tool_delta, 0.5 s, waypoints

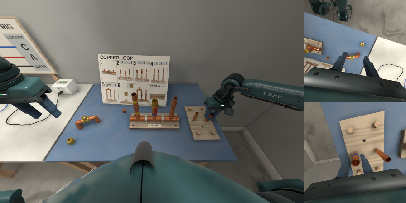R 310 443 324, -1 100 -1, -100 -1 -4, 32. L -339 260 197, -1 100 1, -100 -1 -7, 52. Base. Head -4 46. Camera 501, 0 72 69, 100 0 0

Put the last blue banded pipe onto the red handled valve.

R501500502499501500468 L500500500500499499500 B499500500 E500500
